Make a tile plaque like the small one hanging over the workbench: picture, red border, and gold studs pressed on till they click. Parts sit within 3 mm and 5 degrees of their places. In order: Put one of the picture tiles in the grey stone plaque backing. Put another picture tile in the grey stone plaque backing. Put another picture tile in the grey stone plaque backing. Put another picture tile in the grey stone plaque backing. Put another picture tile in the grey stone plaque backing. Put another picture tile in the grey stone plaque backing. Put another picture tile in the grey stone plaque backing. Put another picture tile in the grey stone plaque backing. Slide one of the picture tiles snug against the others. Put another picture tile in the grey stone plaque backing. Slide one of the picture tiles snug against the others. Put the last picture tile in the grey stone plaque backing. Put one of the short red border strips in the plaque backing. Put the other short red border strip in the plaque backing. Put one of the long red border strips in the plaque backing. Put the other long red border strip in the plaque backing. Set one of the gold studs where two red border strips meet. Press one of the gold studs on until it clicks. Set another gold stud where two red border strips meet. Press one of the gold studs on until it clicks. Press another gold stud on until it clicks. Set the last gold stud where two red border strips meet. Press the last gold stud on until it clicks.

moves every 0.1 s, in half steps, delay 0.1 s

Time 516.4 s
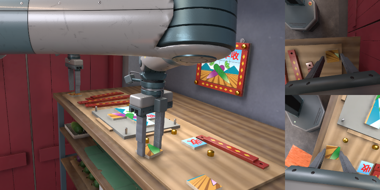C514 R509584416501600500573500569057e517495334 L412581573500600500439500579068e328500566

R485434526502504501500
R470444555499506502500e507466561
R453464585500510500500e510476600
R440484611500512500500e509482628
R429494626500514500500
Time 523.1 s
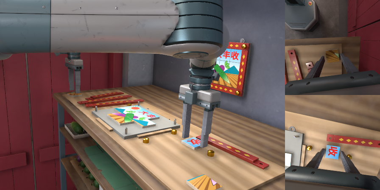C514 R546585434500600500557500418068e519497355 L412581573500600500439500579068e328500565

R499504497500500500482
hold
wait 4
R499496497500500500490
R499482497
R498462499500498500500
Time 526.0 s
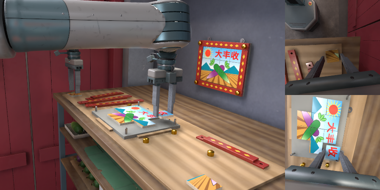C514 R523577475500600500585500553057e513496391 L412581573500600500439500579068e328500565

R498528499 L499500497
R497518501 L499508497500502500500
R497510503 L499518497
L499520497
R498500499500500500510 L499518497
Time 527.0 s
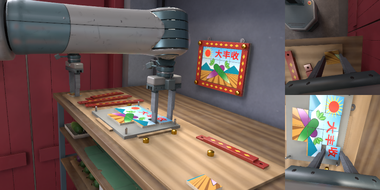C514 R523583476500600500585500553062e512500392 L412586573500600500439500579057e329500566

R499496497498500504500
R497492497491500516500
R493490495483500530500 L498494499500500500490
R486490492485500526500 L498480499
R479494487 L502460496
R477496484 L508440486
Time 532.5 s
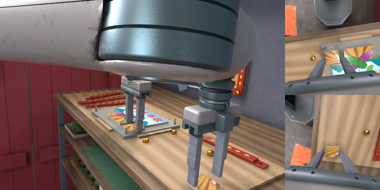C514 R540581376500600500585500552068e504497301 L496583454500600500447500585057e447494520

hold
hold
R497500501
R497508501500502500500
R496516500 L497498501504500502500
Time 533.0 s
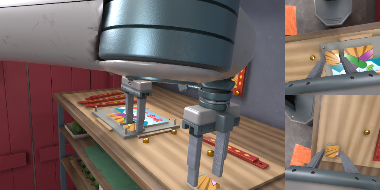C514 R540582376500600500585500552068e504497301 L496583454500600500448500585062e447494520

R496520500 L497494503516500509500
R497518501 L494490504530500517500
R498512499 L490488509526500515500
R498504499500500500482 L487492516
R497498501 L486496522
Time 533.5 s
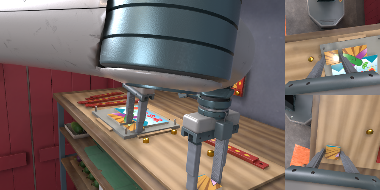C514 R540586376500600501586500552068e504499301 L496582455492599514448484584062e451491511

L486498522
L489498515
R498494499 L492498508
R499480497 L495496502
R497462501498502499490 L497494501
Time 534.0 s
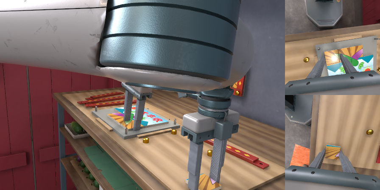C514 R540585376500600500586500552057e504499301 L494581459491599514448483584062e450491514

R490440513498506499500 L498486499
R481432529500510500500 L497476501
R465442557500520500500e517470536 L493464512496500498500
R448464582500530500500 L487456531492498494500
R432482610500538500500 L476462566487496490500e441478584
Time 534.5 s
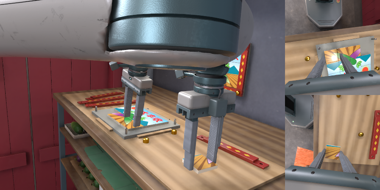C514 R535574385500600500591500541057e506493306 L493576460492599512448485584062e447488518

R422492628500544500500 L464472600481494488478e412488615
R416496636500548500500 L452484629481492488500e388498631
R414498637500550500500 L444492648484490491500
R414498635502550501500 L440496657492490494500
R415498634502550501500 L439498659496490498500e378510594
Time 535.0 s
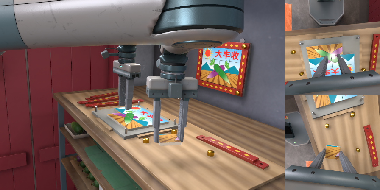C514 R517573415500600499600500506057e516491331 L484572489500600500442500581040e423487545

R415498634502550501500 L439498659500490500500e380508579
R416496636502550501500 L441498660502490501500e382506567
R416498636502550501500 L440498662502490501500e384512559
R417498634502550501500 L440498662502490501500e391508547
R415498634500550500500 L440498662502490501500e394510540
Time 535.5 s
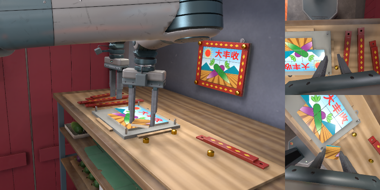C514 R499573445500600499595500468057e518490364 L471572525500600500436500577040e395488561

R415498634501550498500 L441498660502490501500e402514532
R417496634503550499500 L441502660502490501500e411516525
R418498632503550499500 L443508656502490501500e422518519
R418502632502550501500 L445512644502490501500e438516513
R419504631502548501500 L453514626502492501500e453514508
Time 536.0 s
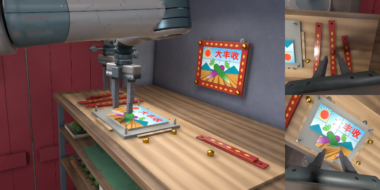C514 R481573476500600499575500434057e510490398 L458574561500600499430500572040e374491567

R425508620503544499500 L465522594
R436508605503540499500 L477526560503496499500
R452510577503530499500 L488530528
R468508550503520499500 L496528509
R484504523 L500520500
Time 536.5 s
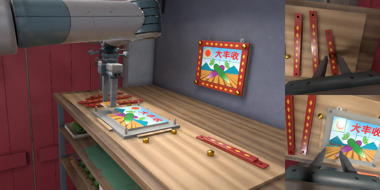C514 R468575498500600499554500416057e497493420 L453580575500600500428500569040e370495568

hold
L500500496500500500500
L500496496
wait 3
R502498496
R502498494 L502496494
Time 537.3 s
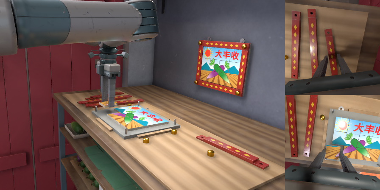C514 R467576499500600500553500415057e497493421 L454581575500600500428500569040e370496568

hold
R500498494
hold
hold
R499496497
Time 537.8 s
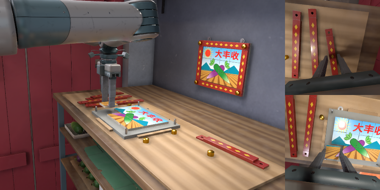C514 R467576499500600500553500415057e497493420 L454581574500600500428500569040e371495568

R499500497500502500500
R496516498
R496528498
R498532499
R501524498
R503516499
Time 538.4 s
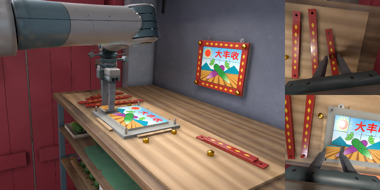C514 R467581499500600500552500415057e497496421 L454581574500600500428500569040e371495568

R503508499
hold
R501500498500500500510
R501498498500500500505
R499498497
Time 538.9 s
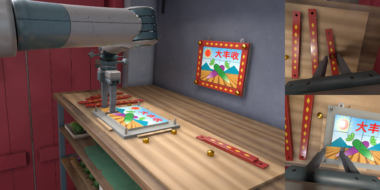C514 R468583499500600500552500415063e497497421 L454581574500600500428500569040e371495568

hold
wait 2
R501496498497500497500 L499498497
R502492496481500488500 L497504497
R503488493471500481500 L497510497
R504490484476500485500 L497514497
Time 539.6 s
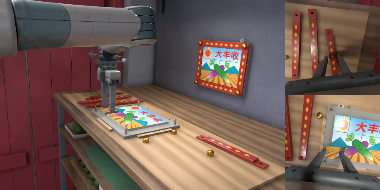C514 R468582499502600496552496415062e495496423 L454582574500600500428500569040e371496568

R509494480 L498514499
R513496475
R511498479 L502500494500502500460
R506498485
R501498492 L496498498500500500500
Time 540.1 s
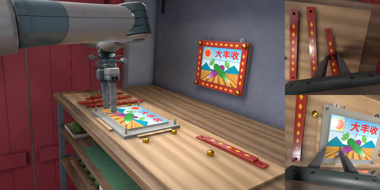C514 R470581496508599486552483416062e492494427 L454584574500600500428500570029e371497568

hold
R502492496 L498492499
R499484497 L499476497
R501472498500502500500 L500456494
R511460489506506502500 L505436483500502500500
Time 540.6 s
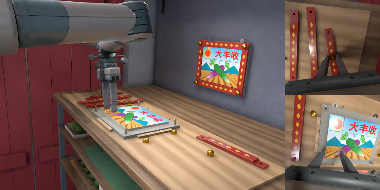C514 R470580495509599486552483416062e492493426 L454583574500600500428500570029e370496568

R532456476511514505500 L513432464500504500500e512472497
R563462453516526509500 L525446437500508500500e528474495
R592474432519538510478 L535466408502510501500e543478492
R616488415518548508500 L543484383500512500500e557486489
R630494408516556504500 L549492369500514500500e569490486
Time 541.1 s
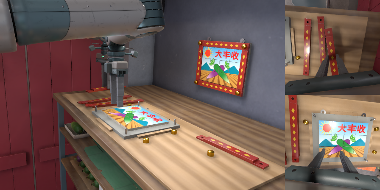C514 R483572487502600495536494407042e506489406 L458572562500600500432500573029e376490567

R636498404510558502500 L549496364500516500500e577494483
R637498402504560502500 L550498362500516500500e586494478
R638498400500560500500 L550502362498516499500e590494473
R638498400498560499500 L551504365498516499500
R639498398498558499500e519498415 L546506376498514499500
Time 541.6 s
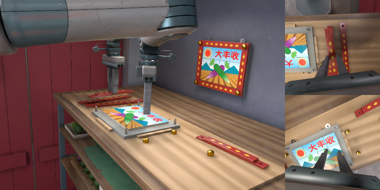C514 R513572465500600500491500400040e516489379 L470572532500600501441500581029e394488562

R639498398500558500500 L538508395500512500500
R640498401500558500500 L526506422500508500500
R638500400501560498500 L517504451
R637504402499560497500 L508502475498502499500
R635506403499558497500
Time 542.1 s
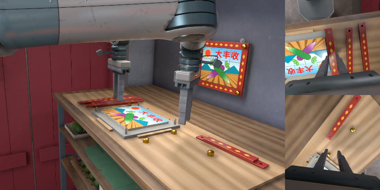C514 R545573443499600501448500415040e518490361 L477574513500600501447499585029e406489556

R624512411498552499500
R606518425498544499500
R575524445499532497500
R547528466499522497500
R522532483
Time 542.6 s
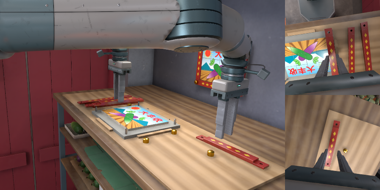C514 R569577425499600500421499438040e519495357 L477574513500600500447500585029e406489557

R507530494
R500518500501500498500
L498496499
hold
hold
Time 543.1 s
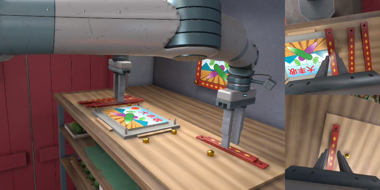C514 R571581424500600500419500441040e519498358 L477574513500600500447500585029e406489557

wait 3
R496498500 L496498500
hold
hold
L498498499
hold
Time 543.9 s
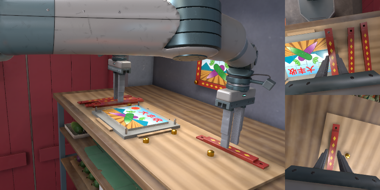C514 R571582424500600500419500441040e519498358 L477574513500600500447500585029e406489557

hold
L498502499
L498506499500502500500
L498506499
L498504499
L498502499
L498502499
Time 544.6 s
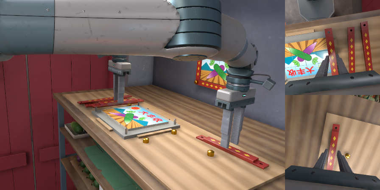C514 R571582424500600500419500441040e519498358 L477576513500600500448500585029e406490557

L498504499
L498506499
L498510499
L498512499
L497514501
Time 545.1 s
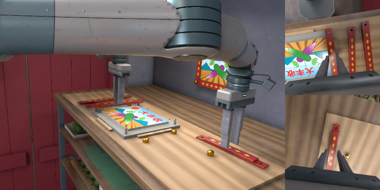C514 R571582424500600500419500441040e519498358 L477577513500600500448500585029e406491557

L497514501
L497512501
L498508499e511500494
Le509496495
hold
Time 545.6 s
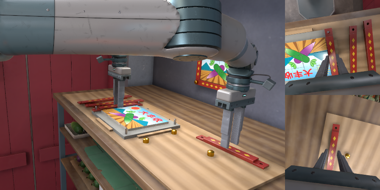C514 R571582424500600500419500441040e519498358 L477581513500600500447500585029e407492557

hold
hold
R497502501 L497498501500500500510
R497508501 L498498499500500500507
R497512501
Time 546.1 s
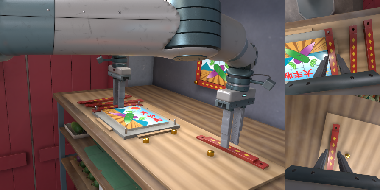C514 R571582425500600500419500441040e519498358 L477581513500600500448500585037e406492557

R498514499 L498498499
L498488499
R496504498500500500460 L497474501
L491460511
L484454528500498500500
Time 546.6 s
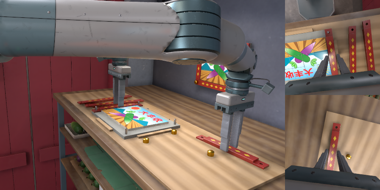C514 R571584425500600500419500441029e519499358 L477577514500600500448500585036e405490557

L469462558500496500500
R498494499 L455476585500494500504
R498480499 L440492616500492500500e412502534
R496460500500498500500 L434502631502490501500
R487440505501492498500 L433510628502490501500
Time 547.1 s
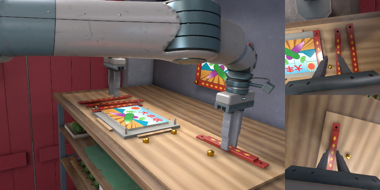C514 R570582425500600500420500441029e519498358 L467573534500600500443500582040e388489564

R473430512500482500500 L439516613502492501500
R445442527500462500500 L453524585
R420462540500442500500e498474504 L470528557
R395484553500424500500e498478510 L486532529500498500500
R379492560499414502500 L493530510
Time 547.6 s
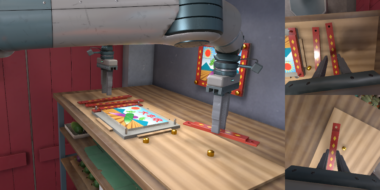C514 R560572430501600500438500422029e519492356 L458578552500600500441500580040e376493567

R371496565499408502500 L497520501
R367498568501406503500 L499508497
R367500568501404503500
R370504566501406503500
R379508560500414500500
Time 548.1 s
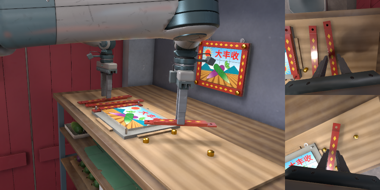C514 R529572447500600500513500401029e518489364 L458581553500600500440500580040e376495567

R393510552500424500500
R421508538502444501500
R446506525501462503500
R474504511
R488502502500492500500
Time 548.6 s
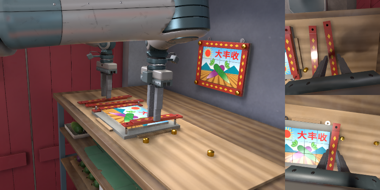C514 R512574456500600500552500415029e517491372 L458582553500600500440500580040e376495567

R497498497500498500500
hold
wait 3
R502498496
L499496497
hold
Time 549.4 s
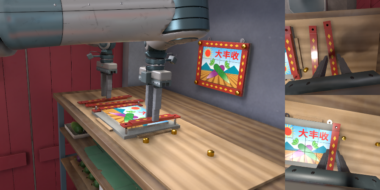C514 R512574456500600500553500415029e517491372 L458581553500600500440500580040e376495567

hold
hold
R499502497
R499504497
R499506497
R499504497
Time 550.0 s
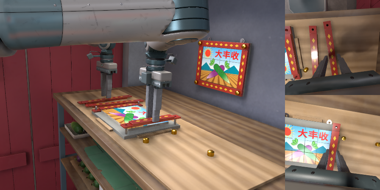C514 R512575456500600500553500415029e517492372 L458581552500600500440500580040e376495567

R499502497
R499502497
R499504497
R499506497
R500508496
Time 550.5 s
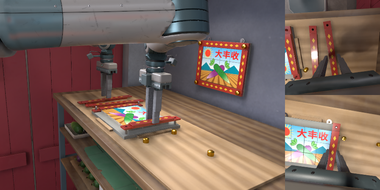C514 R512576456500600500553500415029e517492372 L458581552500600500440500580040e376495567

R500512496
R500514496
R499516497
R499512497
R499508497
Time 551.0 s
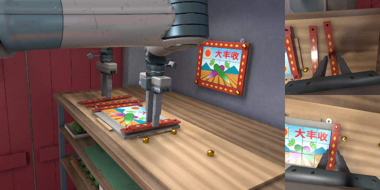C514 R512580456500600500552500415029e517495372 L458581553500600500440500580040e376495567

hold
hold
hold
R499498497501500498510 L500504496
R499498497501500498507 L502510496
L502514496e512504498
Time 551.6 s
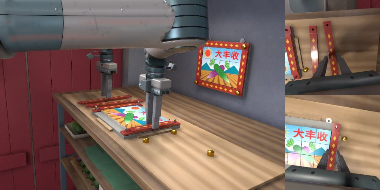C514 R512581456500600500552500415038e517495373 L458582552500600500440500580040e376495567

L499514497e507502499
R499488497e499494502
R500476496e499484497 L499502497503500499460
R510458487500494500500
R522456474499484502500 L499498497
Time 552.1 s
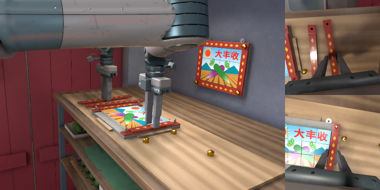C514 R512579456501600500553500415036e517493372 L458584552500600500440500580029e377495567

R548462453500466500500 L499498497500500500500
R570476432500450500494 L499496497
R593490409500436500500 L499480497
R606496397500426500500 L500462496
R614500390500420500500 L503440484500494500500
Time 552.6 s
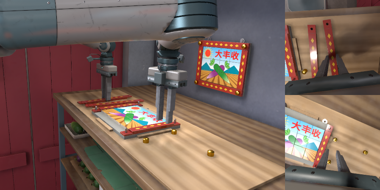C514 R526572442500600500578500437030e518491356 L458583552500600500440500580029e376494567

R614502390500418500500 L505430467500484500500
R606506397500424500500e497512436 L511440437500468500500
R594510412500432500500 L517460407500452500500
R569518434501450498500 L521482379500438500500e563480483
R545528454499466497500 L524494360500428500500e579482477
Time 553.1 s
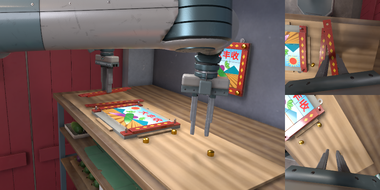C514 R550574420499600500599501490030e518494341 L460572540500600500424500565029e382489566

R524534475499482497500 L525496350500424500500e596484469
R508532491 L525496348498422499500e600486464
R501520498 L525496348498422499500e605488458
L525498348498420499500e611490449
R496502498500500500500 L525500348498420499500e615492440
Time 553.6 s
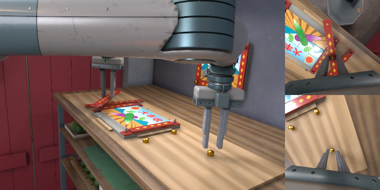C514 R555580416500600500600500501030e518498340 L466572507500600501401500511029e404485557

L525504350498422499500e617494430
R498498499 L523508360498428499500e609498427
L519508378498436499500e595502429
L514508410498452499500e568504446
L510506441498468499500
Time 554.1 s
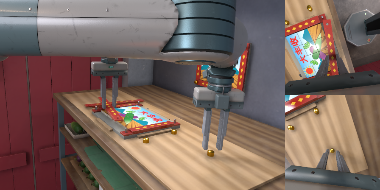C514 R555581416500600500600500501030e518498340 L471573476500600501410500457029e426484542

L504502471498482499500
hold
hold
hold
hold
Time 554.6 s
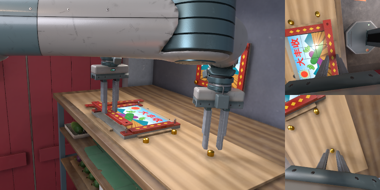C514 R555581416500600500600500501030e518497340 L473574471500600500415500447029e429484540

hold
R496498500 L497498501
R495498502 L497498503
hold
hold
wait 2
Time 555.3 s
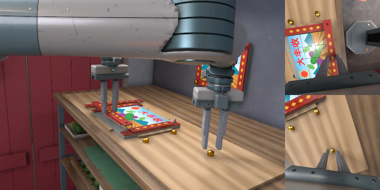C514 R554581416500600500600500501030e518497340 L472574471500600500415500447029e428484540

L498504499
L498510499500502500500
L497514501
L497510501
L497508501
L498504499
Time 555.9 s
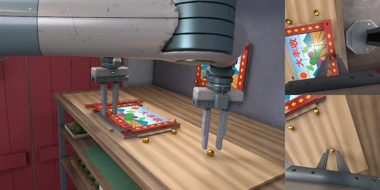C514 R554581416500600500600500501030e518497340 L472577471500600500415500448029e429486540

L496504498
L496504498
L496506498
L496508498
L496508498
